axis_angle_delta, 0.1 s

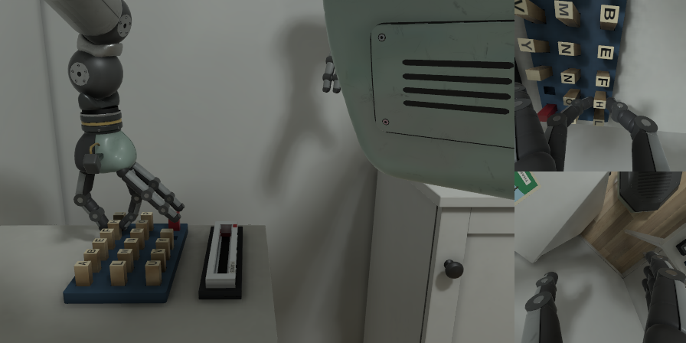R 412 -477 246, 0 0 -100, 0 100 0, 126, tips 0 -75 145, 23 74 147, 0 74 147, -23 74 147. L 580 10 48, -2 -2 -100, 77 64 -3, 14, tips 0 16 146, 23 -103 129, 0 -16 148, -23 -103 129. Base. Camera -24 403 325, 59 -76 -27, -78 -62 1

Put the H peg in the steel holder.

left position: 0.0 0.0 0.3; gripper: 0.1; thumb: 0.0 -0.4 -0.1; index: 0.0 -0.1 -0.1; middle: 0.0 0.8 -0.3; ring: 0.0 -0.1 0.0
base: 0.0 0.0 0.0
